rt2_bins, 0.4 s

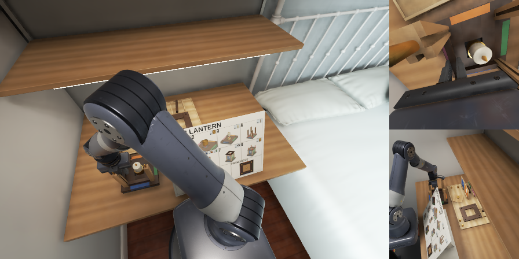R 360 352 66, 2 0 -100, -4 -100 0, 13. Base. Camera 12 134 735, 58 -17 -80, -28 -96 0

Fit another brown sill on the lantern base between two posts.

0 128 128 110 128 128 128 255 128 128 128
